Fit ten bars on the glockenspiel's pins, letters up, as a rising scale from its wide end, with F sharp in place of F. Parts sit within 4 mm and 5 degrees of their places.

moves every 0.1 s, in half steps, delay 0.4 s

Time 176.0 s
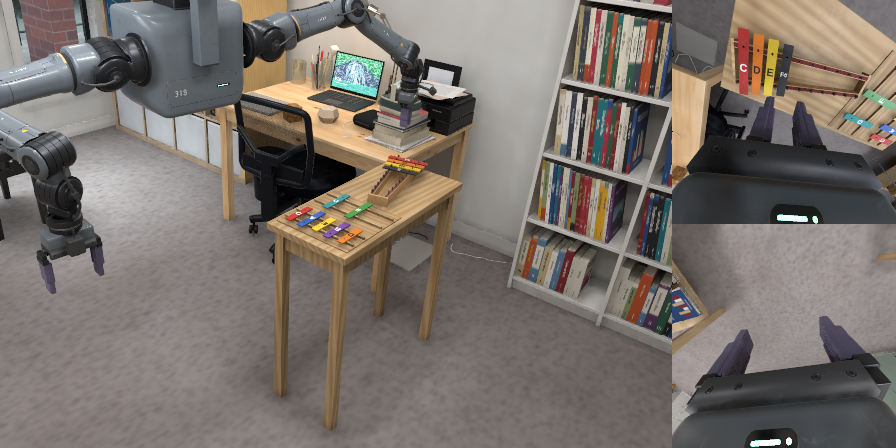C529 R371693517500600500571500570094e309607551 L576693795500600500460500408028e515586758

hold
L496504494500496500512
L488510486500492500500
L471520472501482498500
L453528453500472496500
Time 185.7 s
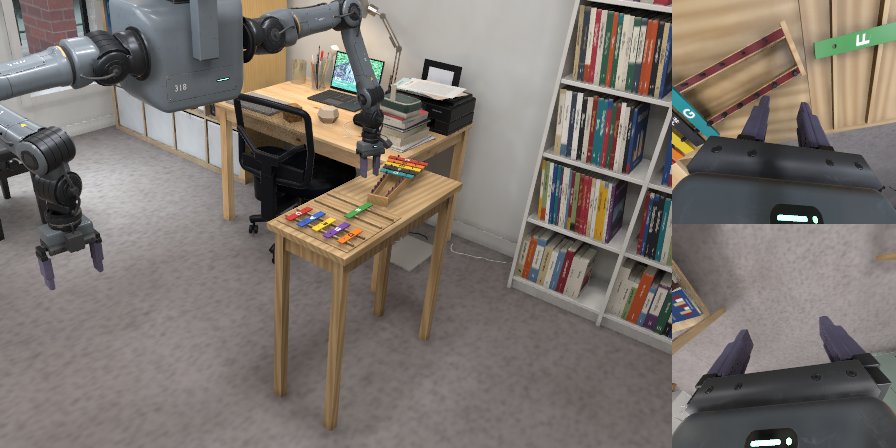C529 R371691517500600500571500570094e309603551 L541730752504600493410500456040e511590763

L415500409504554502500
L417502410504554500500
L417502410504554500500
L422502414504550500500
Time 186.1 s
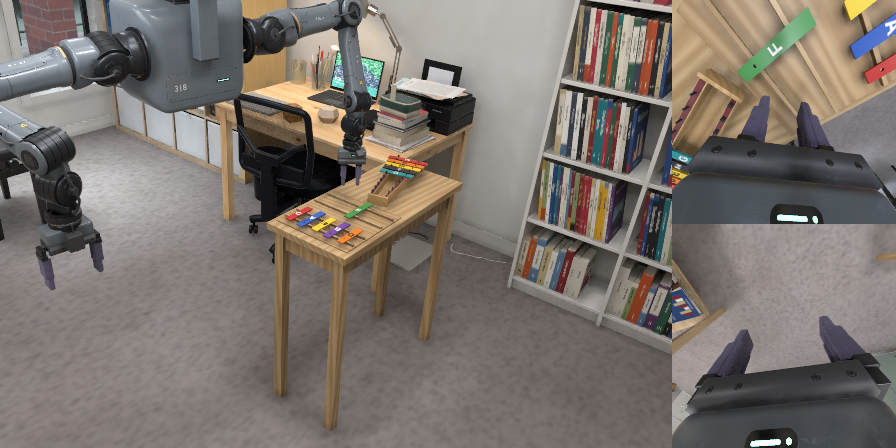C529 R371691517500600500571500570094e309604551 L523730732501600495400501497040e511590763

L429506422503546499500
L442516438503538499500
L460526457503526499500
L476528474500516500500
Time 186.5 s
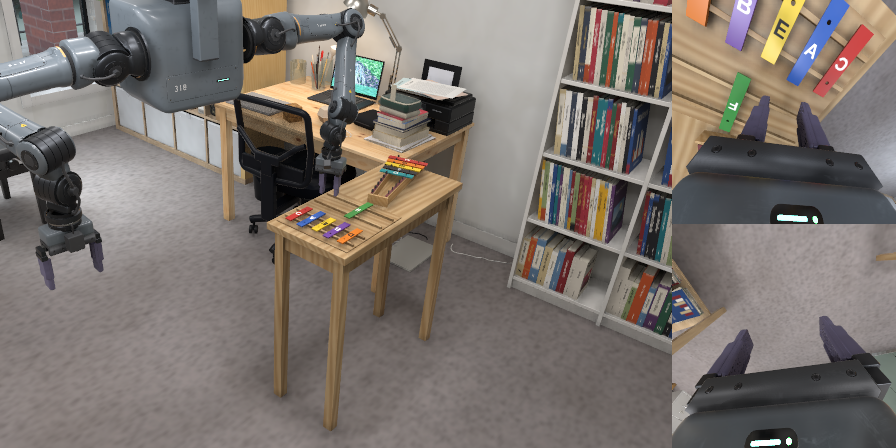C529 R371691517500600500571500570094e309604551 L505730712500600498407500538040e514599761

L490524489
L498516499
L500508500500500500500
hold
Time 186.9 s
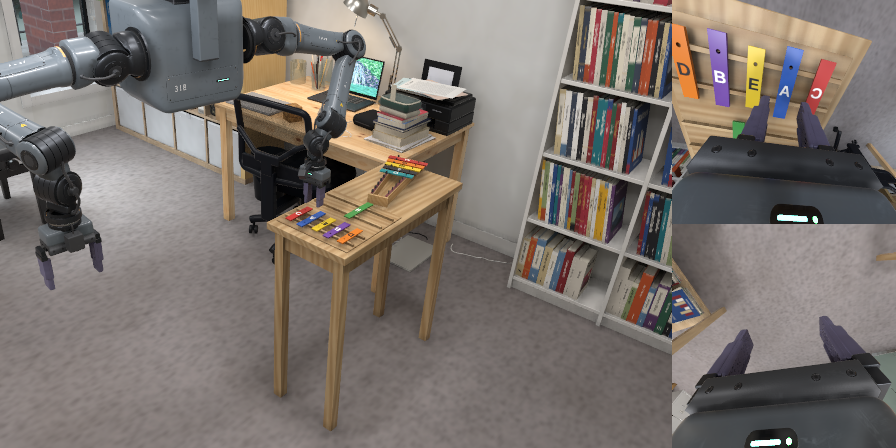C529 R370691517500600500571500570094e309604551 L494734699500600500420500560040e516615756

hold
hold
L500516500
L500534500
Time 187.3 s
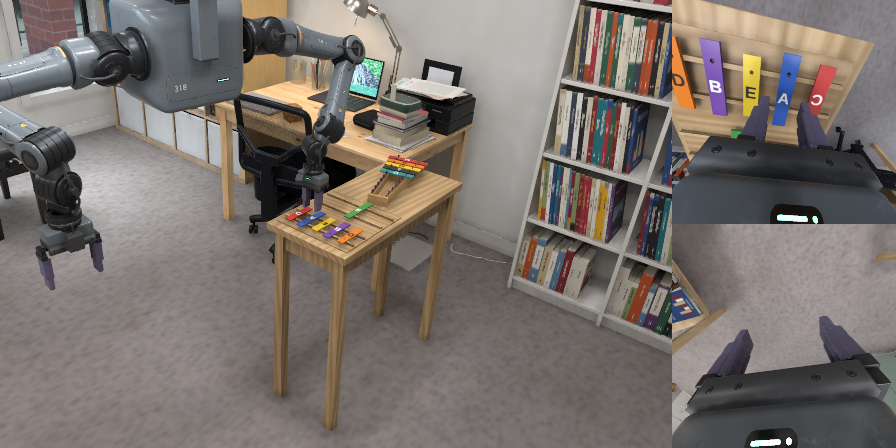C529 R371691517500600500571500570094e309604551 L493737699500600500421500561040e516619755

L498542499
L499542502500502500500e500526485
L500532500
L503520499500500500474
L499510502
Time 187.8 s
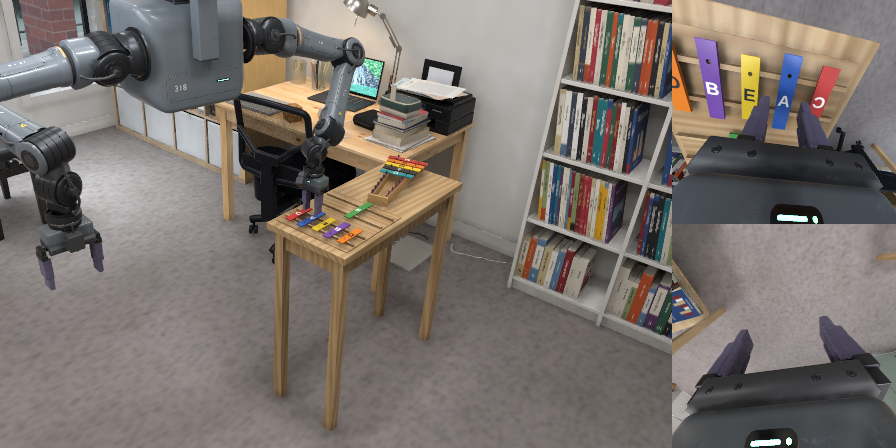C529 R371691517500600500571500570094e309604551 L493741699500600500421500561040e516622754

hold
hold
hold
hold
